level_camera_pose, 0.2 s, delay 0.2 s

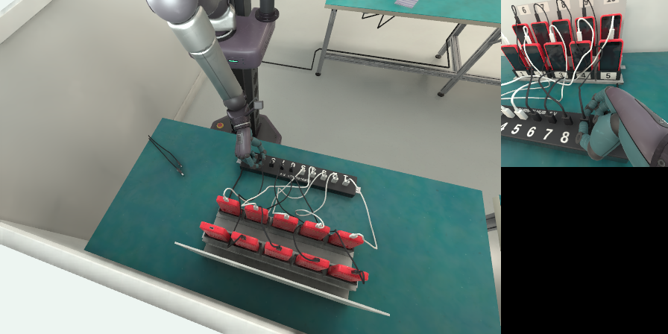R 4 711 377, 60 74 -29, -41 -3 -91, 0, tips 18 36 106, 19 55 109, 6 44 67, -10 42 60, -21 40 54. Base. Camera 754, -5 89 45, 100 6 0
R501678344560574471459497409000t500500500i500500500m500500500r500500500l500500500 B500500500

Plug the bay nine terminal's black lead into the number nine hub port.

R501678344560574470459497409000t501509496i501491495m500500498r500501498l500501499
